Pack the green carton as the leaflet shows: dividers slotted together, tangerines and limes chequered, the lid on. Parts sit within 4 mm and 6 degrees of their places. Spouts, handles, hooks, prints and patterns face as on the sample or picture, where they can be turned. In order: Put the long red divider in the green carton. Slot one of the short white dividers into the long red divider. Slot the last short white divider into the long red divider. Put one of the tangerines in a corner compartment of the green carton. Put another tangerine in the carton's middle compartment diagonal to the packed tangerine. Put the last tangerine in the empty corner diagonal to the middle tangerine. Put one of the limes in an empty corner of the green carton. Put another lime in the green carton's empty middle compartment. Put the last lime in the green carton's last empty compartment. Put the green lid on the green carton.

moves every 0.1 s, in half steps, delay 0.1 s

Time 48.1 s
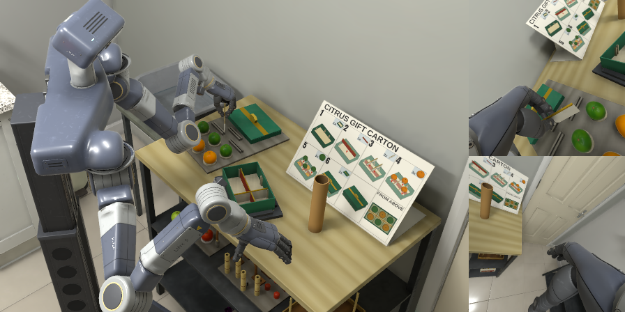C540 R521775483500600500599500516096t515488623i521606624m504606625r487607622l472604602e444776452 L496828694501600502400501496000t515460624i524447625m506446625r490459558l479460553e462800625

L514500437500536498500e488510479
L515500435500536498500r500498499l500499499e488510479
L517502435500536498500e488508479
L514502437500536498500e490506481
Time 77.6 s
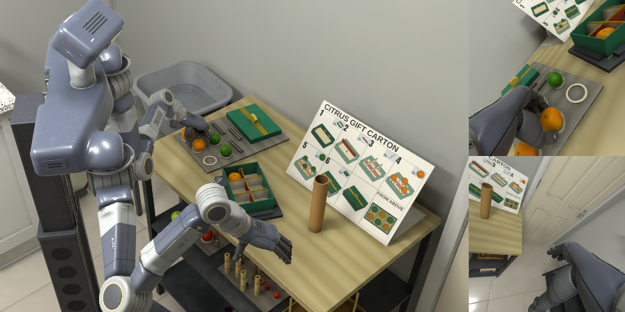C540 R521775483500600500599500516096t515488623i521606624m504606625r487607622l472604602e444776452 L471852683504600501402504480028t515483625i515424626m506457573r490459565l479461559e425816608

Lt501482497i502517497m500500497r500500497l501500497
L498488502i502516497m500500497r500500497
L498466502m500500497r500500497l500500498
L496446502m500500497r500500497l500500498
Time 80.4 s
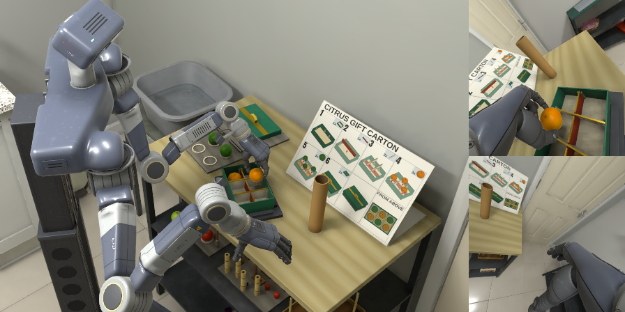C540 R521775482500600500599500516096t515488623i521606624m504606625r487607622l472604602e444776452 L524835622504600498412505548027t515482625i515425625m506455563r490458556l478458551e439811602

L498540504
L496534504500502500500
L496526502
L498518502
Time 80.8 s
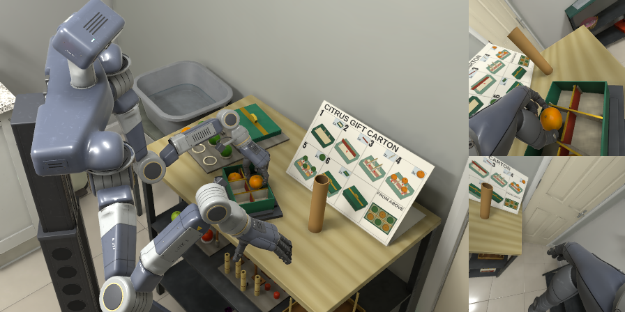C540 R521775483500600500599500516096t515488623i521606624m504606625r487607622l472604602e444776452 L524844622504600498413504549027t515482625i515425625m506455563r490458556l478458551e436812604

hold
L498500502
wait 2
Lt501492499i501508499
L498500502t500499500i500501500
Lt500502500i500498500
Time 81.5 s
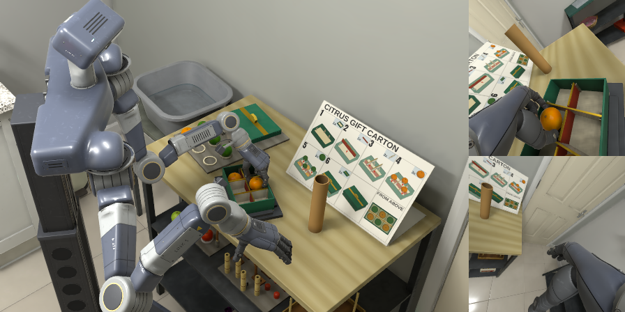C540 R521775483500600500599500516096t515488623i521606624m504606625r487607622l472604602e444776452 L524845622504600498413504549027t515482625i515425625m506455563r490458556l478458551e436813604

Lt500503500i500498500
Lt500502500
Li500499500
L498492502
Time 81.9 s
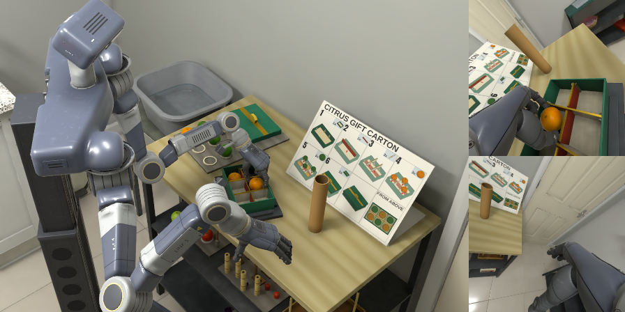C540 R521775482500600500599500516096t515488623i521606624m504606625r487607622l472604602e444776452 L524846622504600498413504549031t515484625i515422626m506455563r490458556l478458551e436813604

L498478502
L493460507500496500500i500501500
L484442514500490500500i500501500m500501505r500502503l500501501e515492489
L470444533500484500500m500502507r500502506l501502505e507496493
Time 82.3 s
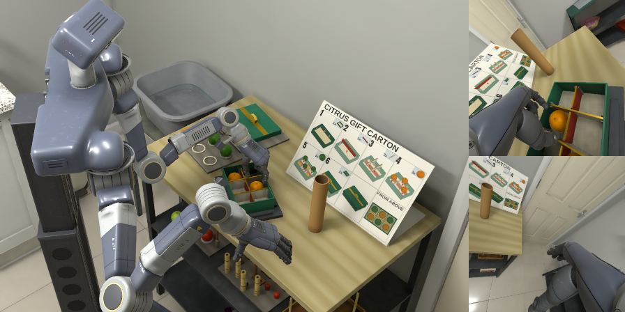C540 R521775483500600500599500516096t515488623i521606624m504606625r487607622l472604602e444776452 L523839624504600498412504547031t515485625i515422626m506455563r490458556l478458551e437812604

L450468557500478502500m500502508r500501505l500501504e487506509
L436490576500474504500m500500506r500500503l500501503e472512519
L434500580500474502500m500499504r500500502l501502503e468514521
L434502580500474502500m500499503r500500502l501502503
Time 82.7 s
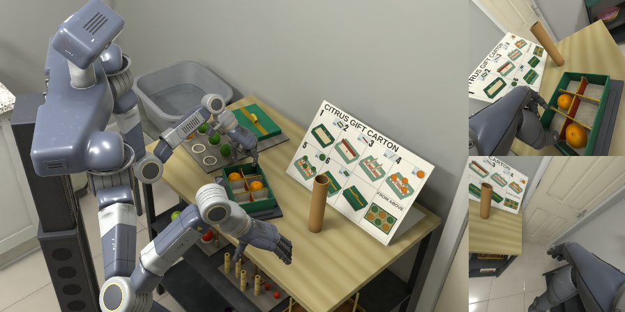C540 R521775482500600500599500516096t515488623i521606624m504606625r487607622l472604602e444776452 L512833637503600499405503531030t515485625i515422626m506457572r490459561l478460555e434813605

L434502580502472504500r500500502
L436502578502472504500r500500502
L436502578500474502500t500499500r500500502l500499501
L434502578500474502500r500500502e489504511
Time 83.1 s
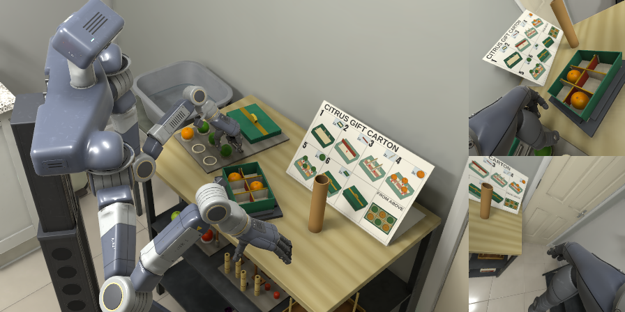C540 R521775483500600500599500516096t515488623i521606624m504606625r487607622l472604602e444776452 L498833654501600500400501510031t515485625i515422626m506456574r490459564l479462558e426816609

L434502580500472502500l500499501
L436502580500472502500l500500501
L434502578500472504500
L434502578500474504500
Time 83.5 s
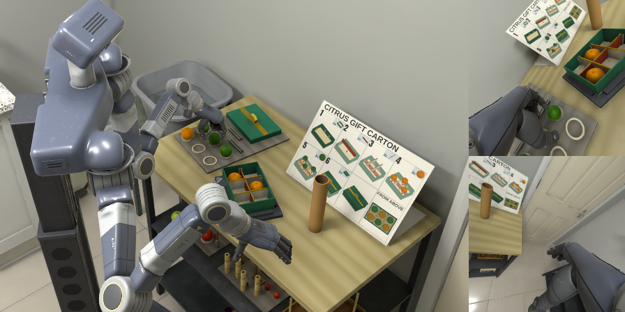C540 R521775483500600500599500516096t515488623i521606624m504606625r487607622l472604602e444776452 L486834669500600500400500491030t515484625i515422626m506456574r490459566l478461559e425817612

L436502578500474502500
L436502578500472502500e550488521
L434500580502472504500e553486530
L438510574500474504500e539488532
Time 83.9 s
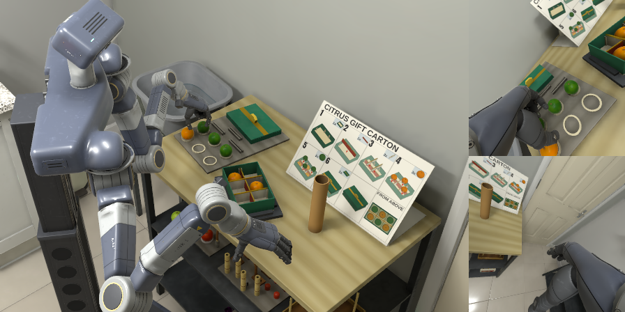C540 R521775483500600500599500516096t515488623i521606624m504606625r487607622l472604602e444776452 L471834687499600499405498470030t515484625i515422626m506456574r490459566l478461559e434815616

L447526563500476502500e521492526
L463540543500478502500
L482550520500482502500
L493542505502490502500
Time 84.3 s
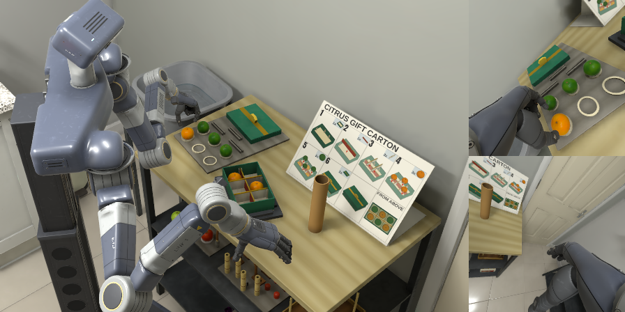C540 R521775483500600500599500516096t515488623i521606624m504606625r487607622l472604602e444776452 L460841701497600497413496451030t515484625i515422626m506456574r490459566l478461559e439814621

L498518500502496500500
hold
hold
L498500502
hold
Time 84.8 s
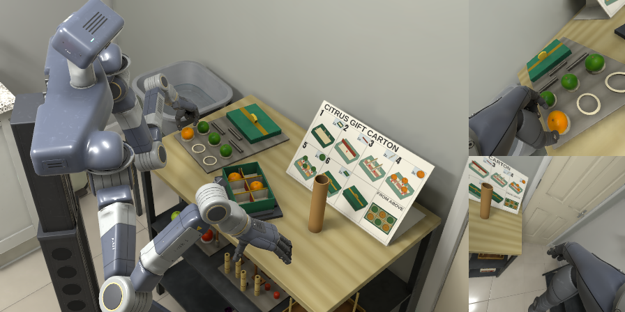C540 R521775483500600500599500516096t515488623i521606624m504606625r487607622l472604602e444776452 L460845701496600498414496449030t515484625i515422626m506456574r490459566l478461559e435815619

Lt500503500i500497500
L498506500
L498514500
L498522500
L498524500
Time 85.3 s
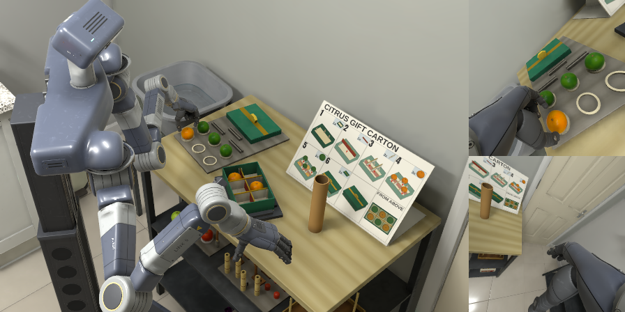C540 R521775483500600500599500516096t515488623i521606624m504606625r487607622l472604602e444776452 L460847701496600498414496449034t515486625i515420626m506456574r490459566l478461559e434815619

L498522500
L496520500
L498512500
hold
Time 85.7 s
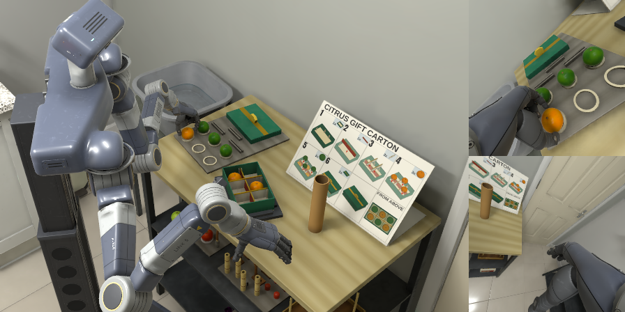C540 R521775483500600500599500516096t515488623i521606624m504606625r487607622l472604602e444776452 L459852700496600498414496449034t515487625i515420626m506456574r490459566l478461559e431816617

hold
Lt500495500i500504500
Lt500494500i500505500
Li500505500
Lt500497499i500502499
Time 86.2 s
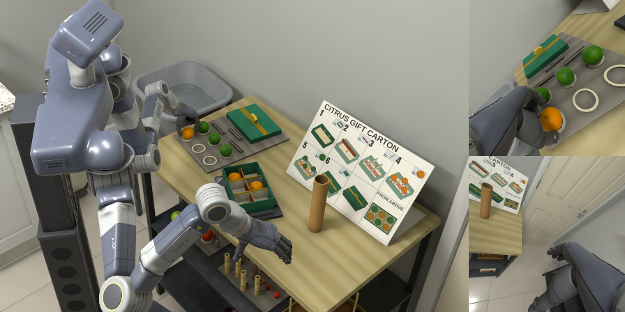C540 R521775483500600500599500516096t515488623i521606624m504606625r487607622l472604602e444776452 L460852700496600498414496449030t515484625i515422626m506456574r490459566l478461559e431816617

Lt500492499i500508499m500500498r500500499l501499499
Lt501486497i501514498m500500497r500500497l501499497
Lt501484497i502516498m500500497
Lt501483497i502516497m500500497r500500497
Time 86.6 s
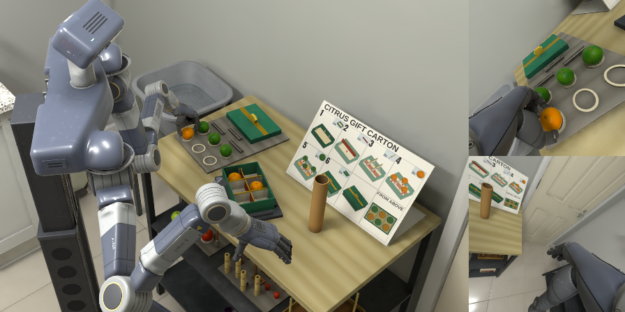C540 R521775483500600500599500516096t515488623i521606624m504606625r487607622l472604602e444776452 L460852700496600498414496449028t515482624i515424625m506456572r490459564l479460557e431816617

L498496502i502517497m500500497r500500497l500500498
L498478502m500500497l500500498
L498456500i501516497m500500497r500500497l500499498
L500432498m500500497r500500497l500499498e543488516
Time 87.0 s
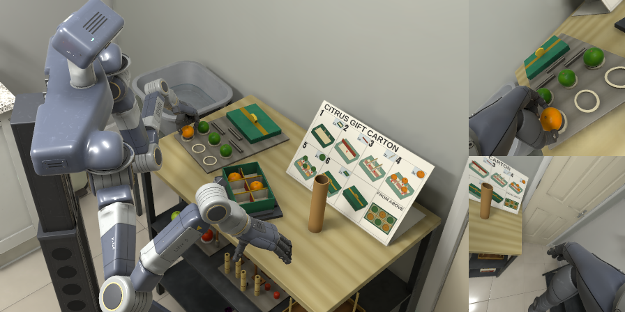C540 R521775483500600500599500516096t515488623i521606624m504606625r487607622l472604602e444776452 L459849701496600498414496449027t515482624i516425625m506456568r490459561l479460555e432816618

L500414496500498500500e554482522
L513414475500494500500m500500497r500499497l500499498
L525428450498490500500
L538458427498488502500e434520461
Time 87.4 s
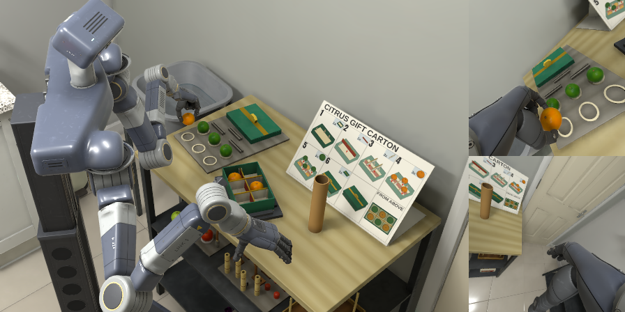C540 R521775483500600500599500516096t515488623i521606624m504606625r487607622l472604602e444776452 L462831697497600498416496446027t515482624i515425625m506456565r490459557l478459552e440813620

L543486414500486502500t502483497m500499498r499499499l500499499e356534473
L545498412500486498500e328526509
L545500414498486496500e355508544
L549502415498488498500e409496549
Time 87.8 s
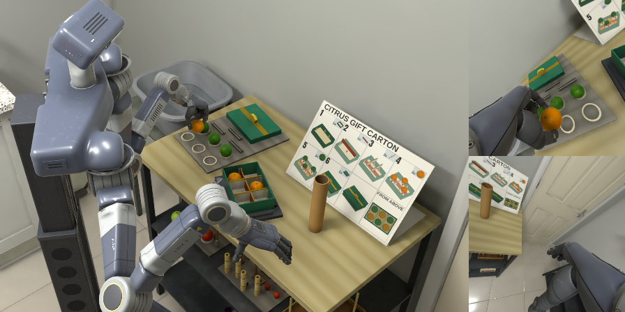C540 R521775482500600500599500516096t515488623i521606624m504606625r487607622l472604602e444776452 L472827678496600498422496438027t515482624i515425625m506455563r490458556l478458551e414818616

L551504413498486500500
L552502409498486500500
L550500407498486498500
L548500408498486498500
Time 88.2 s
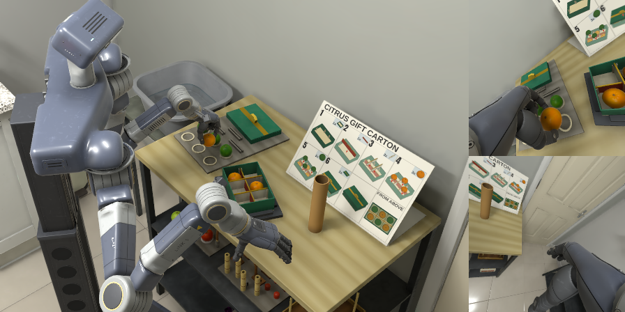C540 R521775483500600500599500516096t515488623i521606624m504606625r487607622l472604602e445776452 L482828660496600498428496431027t515482624i515425625m506455563r490458556l478458551e402818623

L547500410498488500500
L547500410498488500500
L547500410498486500500e554496443
L549500413500486500500
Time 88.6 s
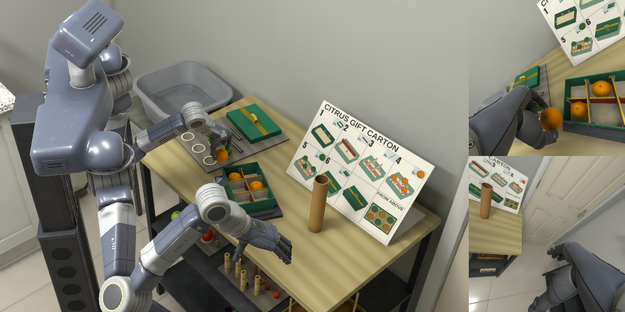C540 R521775483500600500599500516096t515488623i521606624m504606625r487607622l472604602e444776452 L495828637497600497436496423027t515482624i515425625m506455563r490458556l478458551e412818618

L549500411500488500500
L547500412500488500500
L545500412498488500500
L542502422498488500500
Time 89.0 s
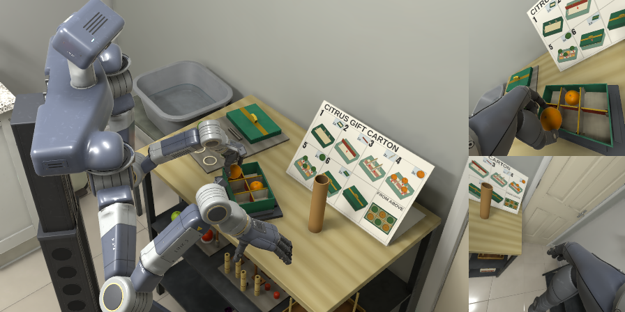C540 R521776482500600500599500516096t515488623i521606624m504606625r487607622l472604602e444776452 L506828617497600497444496417027t515482624i515425625m506455563r490458556l478458551e423816604

L537508433500490498500
L525522454500492498500
L510536477498494500500
L501526494498496500500
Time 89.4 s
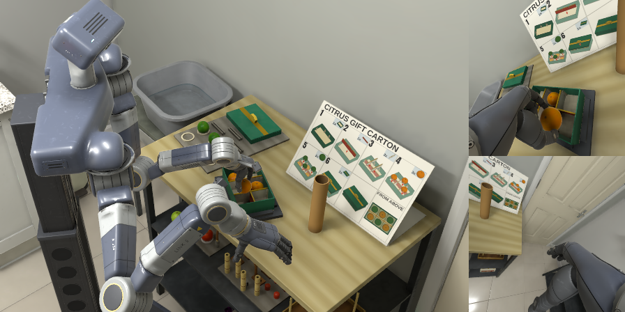C540 R521776482500600500599500516096t515488623i521606624m504606625r487607622l472604602e444776452 L513832603498600496450496413027t515482624i515425625m506455563r490458556l478458551e430811595

L498508502
L498500502
hold
L498502502
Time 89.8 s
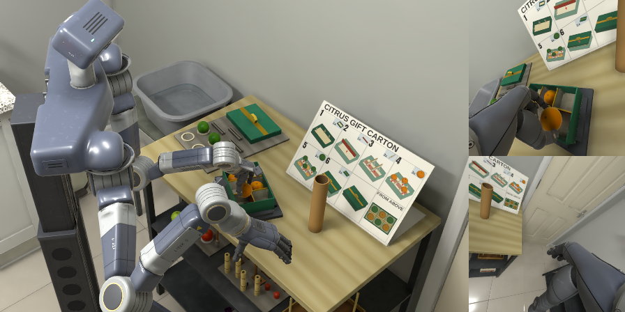C540 R521775483500600500599500516096t515488623i521606624m504606625r487607622l472604602e444776452 L514835603498600496451495413027t515482624i515425625m506455563r490458556l478458551e429812595

L498516502
L496534502
L496538504
L498534504
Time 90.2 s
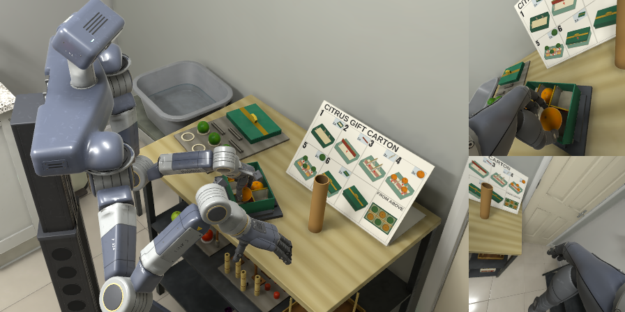C540 R521775482500600500599500516096t515488623i521606624m504606625r487607622l472604602e444776452 L513840603498600496451495413027t515482624i515425625m506455563r490458556l478458551e428812596

L498526502
L498518502t500483497r500499499e496500496
L498508500
L498502500
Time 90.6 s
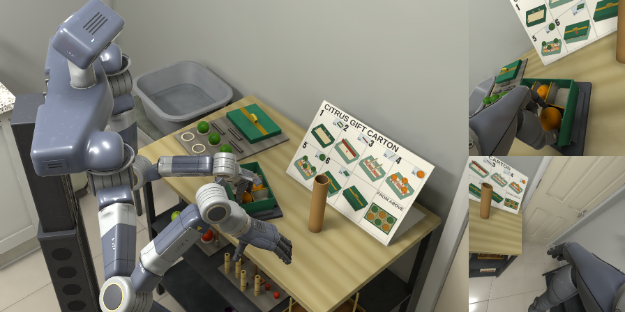C540 R521775483500600500599500516096t515488623i521606624m504606625r487607622l472604602e444776452 L513845603498600496451495413027t515482624i515424625m506455563r490457556l478458551e426813598

hold
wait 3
Lt501491499i501509499
Lt500499500i500501500
Lt500501500i500499500
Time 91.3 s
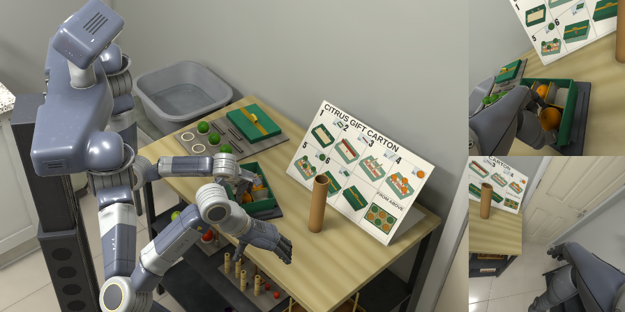C540 R521775483500600500599500516096t515488623i521606624m504606625r487607622l472604602e445776452 L513845603498600496451495413027t514482624i515424625m506455563r490457556l478458551e426813597

Lt500502500i500497500
hold
hold
L496492502t500502500
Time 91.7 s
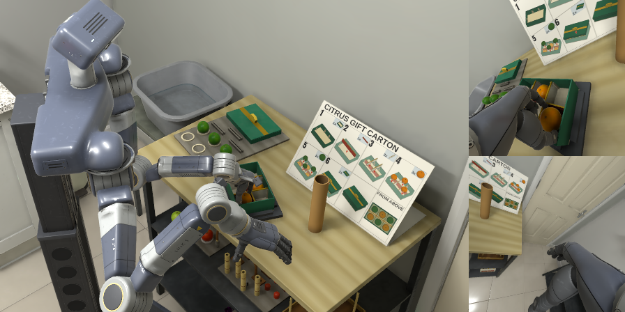C540 R521775483500600500599500516096t515488623i521606624m504606625r487607622l472604602e445776452 L514845603498600496451495413030t514484625i515422625m506455563r490457556l478458551e426813597

L496478502
L495460510502500500500i500501500
L491442525
L487444549502500498500m500501505r500502504l501502503
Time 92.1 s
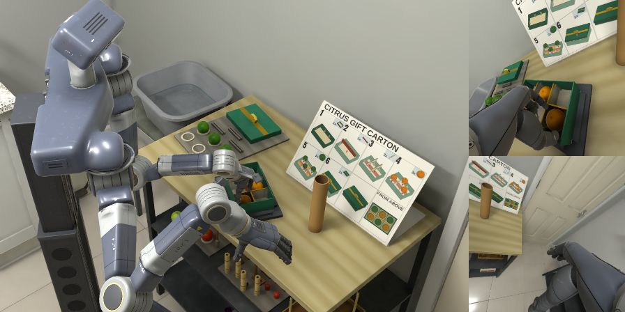C540 R521775483500600500599500516096t515488623i521606624m504606625r487607622l472604602e444776452 L513841604498600496451496413032t514485625i515421625m506455563r490457556l478458551e427813597

L480470578m500501506r500501503l500501503
L476494600502500498500t501500500m500500506r500502507l500501504
L475500608m500500506r500501504l500501502
L473502606504500498500m500500505l501502504
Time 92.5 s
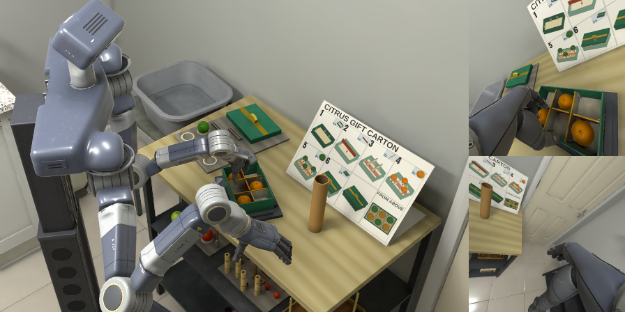C540 R521775482500600500599500516096t515488623i521606624m504606625r487607622l472604602e445776452 L510833619499600498451498413032t514485625i515422625m506456568r490459560l478459554e425815602

L473502604t500499500m500501504r500500502
L473500604504500498500r500500502l501501503
L473500604m500500501r500500502
L473502604502500498500m500500501r500500502l500500502
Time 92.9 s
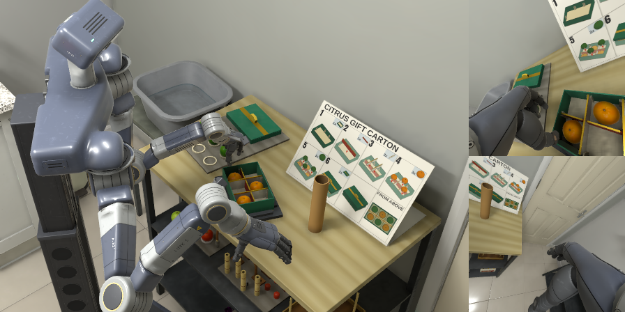C540 R521775483500600500599500516096t515488623i521606624m504606625r487607622l472604602e444776452 L505834640500600500451499413031t515485625i515422625m506456573r490460563l478461558e421817609

L475502604504500496500r500500502
L476508600e504500502
L477520588
L483536565502500498500
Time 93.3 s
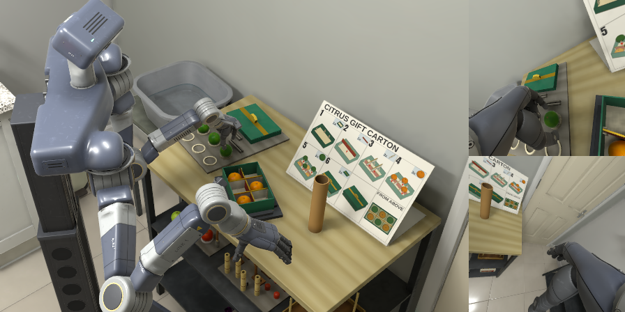C540 R521775483500600500599500516096t515488623i521606624m504606625r487607622l472604602e444776452 L499835666501600502451502413030t515485625i515422625m506457574r490460566l478461560e421818612

L491552533
L495546512502500498500
L496522502
L498506500
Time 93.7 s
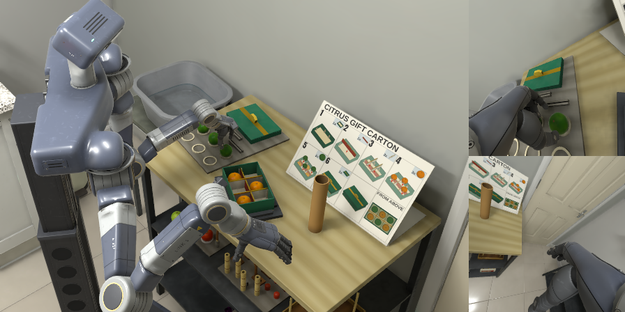C540 R521775483500600500599500516096t515488623i521606624m504606625r487607622l472604602e444776452 L497844675502600503451504413030t515485625i515422625m506457574r490460566l478461560e417818614

L498500500
hold
L498506500t500501500i500499500
L498522500
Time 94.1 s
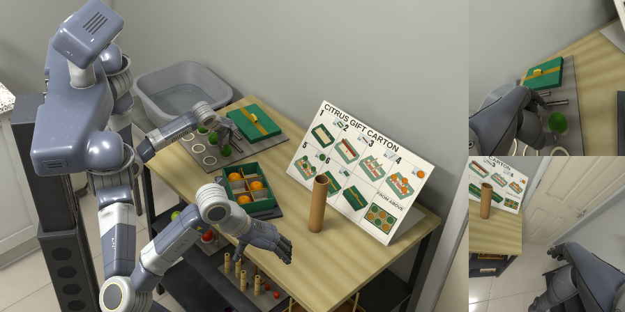C540 R521775483500600500599500516096t515488623i521606624m504606625r487607622l472604602e444776452 L497845675502600504451504413030t515485625i515422625m506457574r490460566l478461560e416818615

L498532500
L498528500
L498520500
L498510500500498500500
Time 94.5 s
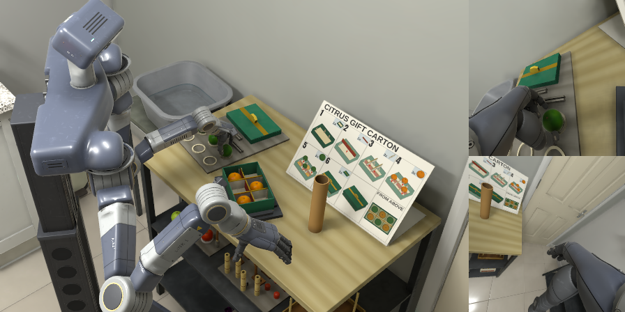C540 R521775483500600500599500516096t515488623i521606624m504606625r487607622l472604602e444776452 L497850674502600504451504413031t515485625i515421625m506457574r490460566l478461560e414818616

hold
L498498502
hold
Lt500495500i500505500
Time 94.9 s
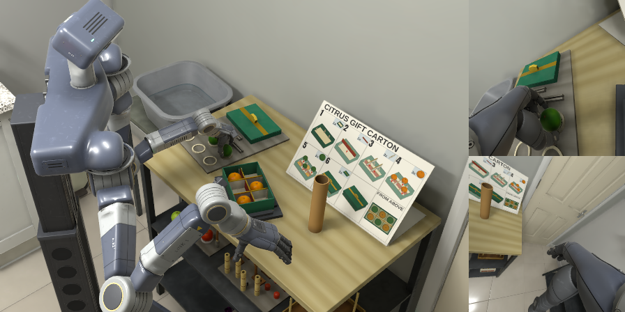C540 R521775483500600500599500516096t515488623i521606624m504606625r487607622l472604602e444776452 L497852674502600504452504413031t515485625i515421625m506457574r490460566l478461560e413818616

hold
Lt500495500i500505500
Lt500498500i500502500
Lt501492499i501508499m500500498r500500498l501500498
Lt501486497i502514497m500500497r500500497
Lt501484497i502516497m500500497l501499497
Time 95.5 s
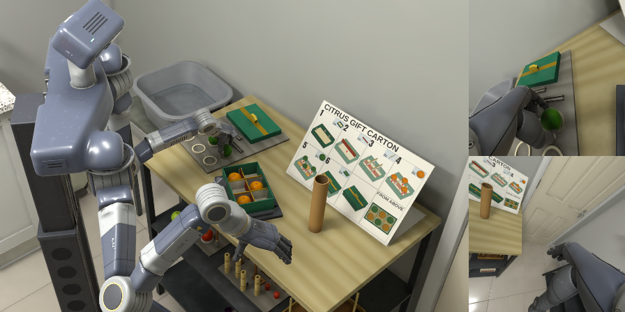C540 R521775483500600500599500516096t515488623i521606624m504606625r487607622l472604602e444776452 L497852674502600504452504412026t515482625i515425626m506457573r490460565l479461559e413818616

Lt501483497i502517497m500500497r500500497
Lm500500497r500500497l501500497
L498494502m500500497l500500498
L498486502m500500497r500500497l500500498
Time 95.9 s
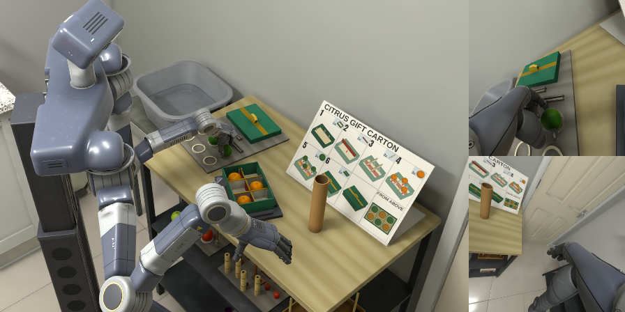C540 R521775483500600500599500516096t515488623i521606624m504606625r487607622l472604602e444776452 L497852674502600504452504412024t515481624i516427626m506457569r490460562l479461556e413818616

L498474500m500500497l500500498
L498474500
L498486502m500500497r500499497l500499498
hold
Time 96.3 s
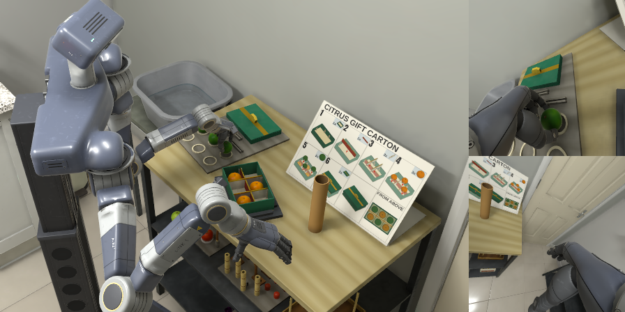C540 R521775483500600500599500516096t515488623i521606624m504606625r487607622l472604602e444776452 L497847674502600504452504412024t515481624i516427626m506456566r490460559l479460554e415818616

hold
L498470502m500499498r500499499l500499498
L498440498
L503424488
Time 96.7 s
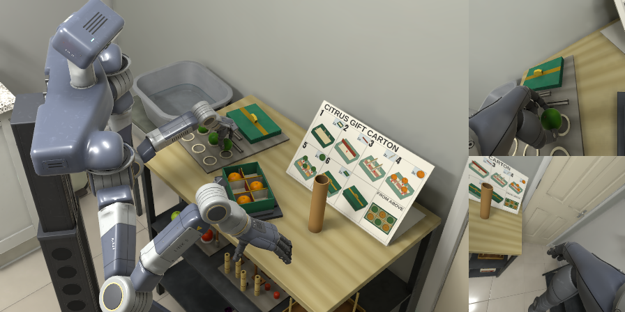C540 R521775483500600500599500516096t515488623i521606624m504606625r487607622l472604602e444776452 L497844674502600504452504412024t515481625i516427626m506456564r490459557l478459552e417818615

L512422477r499499499
L529442455e547488469
L541470432e533488469
L546490422e521490472
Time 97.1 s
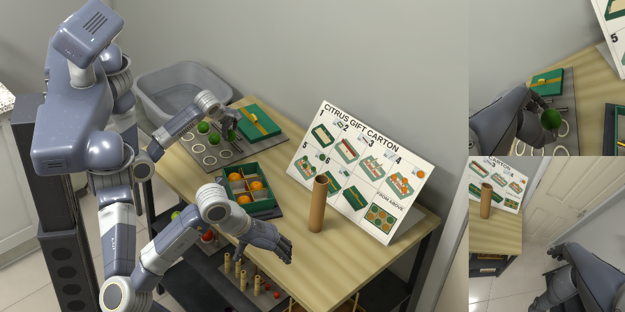C540 R521775483500600500599500516096t515488623i521606624m504606625r487607622l472604602e444776452 L502828666502600504452504412025t515481624i516427626m506455563r490458556l478459551e427816610

L546498420e519490474
L546502422e521488474
L546502426e523488472
L541506432e521488474
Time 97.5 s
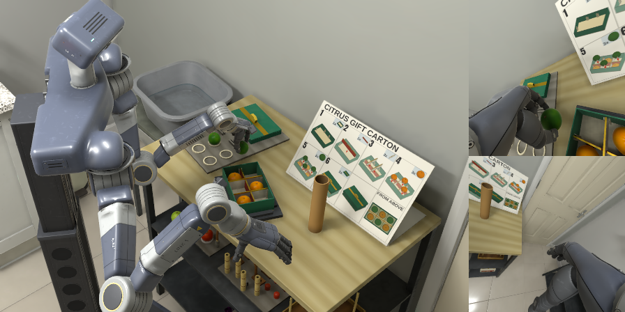C540 R521775482500600500599500516096t515488623i521606624m504606625r487607622l472604602e444776452 L513828648502600504452504412025t515481624i516427626m506455563r490458556l478459551e431814604

L534512443
L520524464
L508532485t503484496i501516496r500499500
L500524498
